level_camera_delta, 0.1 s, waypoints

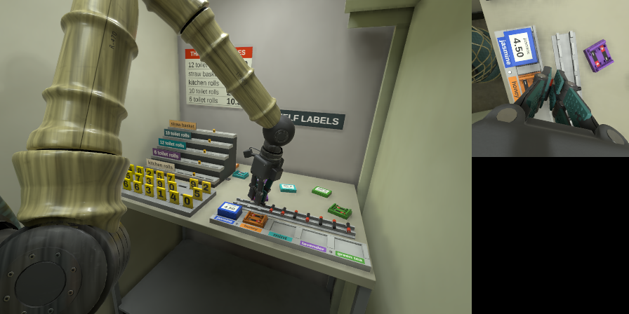R 83 326 626, -16 97 20, 77 0 64, 9. Camera 1249, 1 30 95, 100 -4 0

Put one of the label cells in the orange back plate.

R497501495500490500491
